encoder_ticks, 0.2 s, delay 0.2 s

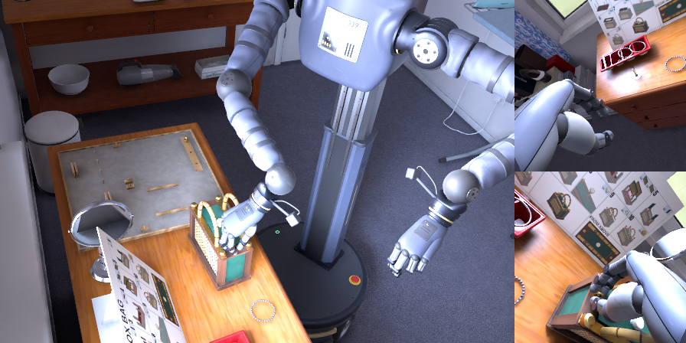R joints 54 -5 -84 58 17 -83 93, 578 50 146, -2 -6 -100, 92 -40 0, 4, tips 15 38 124, 23 56 125, 6 58 124, -9 40 62, -21 40 57. L joints 0 88 -23 112 63 -34 24, 460 420 273, 1 0 -100, -98 17 -1, 21, tips 15 -29 125, 24 -65 125, 6 -65 125, -10 -40 66, -21 -39 59. Torso joints 900. Base. Camera 1312 549 1202, -63 -40 -67, -60 79 9
2667,1990,1093,2706,2246,1104,3107,4,15,38,124,23,56,125,6,58,124,-9,40,62,-21,40,57,2044,3047,1788,3321,2769,1662,2325,21,15,-29,125,24,-65,125,6,-65,125,-10,-40,66,-21,-39,59,900,0,0,2048

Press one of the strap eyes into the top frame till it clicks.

2662,1982,1091,2681,2243,1119,3105,0,18,60,115,21,46,121,6,47,120,-10,40,58,-21,41,53,2049,3037,1790,3315,2773,1652,2314,21,15,-29,125,24,-65,125,6,-65,125,-10,-40,65,-21,-39,59,899,0,0,2048
